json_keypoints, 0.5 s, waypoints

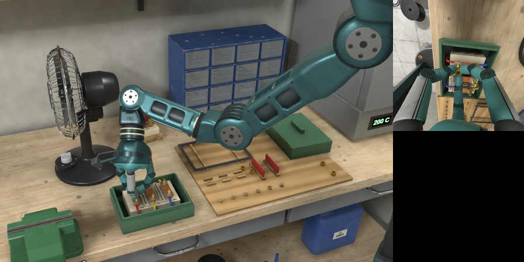R 517 192 94, 0 -1 -100, 54 -84 0, 10, tips 0 -13 152, 11 6 152, -12 7 152. Base. Camera -111 836 833, 48 -70 -53, -82 -57 2
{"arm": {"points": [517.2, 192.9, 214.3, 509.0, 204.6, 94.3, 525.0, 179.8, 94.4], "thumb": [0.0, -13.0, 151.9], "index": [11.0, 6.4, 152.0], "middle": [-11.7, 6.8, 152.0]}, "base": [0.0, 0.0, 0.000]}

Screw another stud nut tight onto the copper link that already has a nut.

{"arm": {"points": [517.6, 192.0, 209.6, 512.1, 199.7, 89.6, 523.0, 182.9, 89.7], "thumb": [0.0, -7.1, 149.3], "index": [2.6, 1.7, 147.5], "middle": [-3.7, 2.3, 147.5]}, "base": [0.2, 0.0, 0.000]}
